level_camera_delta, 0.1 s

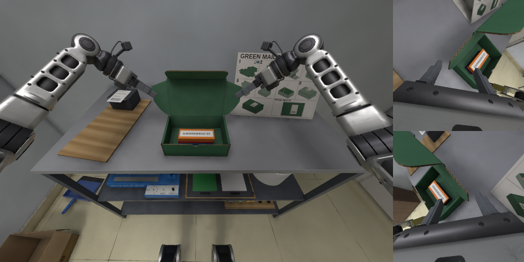R 176 257 459, -64 74 21, 52 22 82, 75. L -179 259 465, 66 73 18, 48 -23 -84, 75. Base. Head 0 46. Camera 453, 0 72 70, 100 0 0

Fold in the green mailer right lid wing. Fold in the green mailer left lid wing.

R478524512505500500500 L522523512505500500500 B500500500 E501499
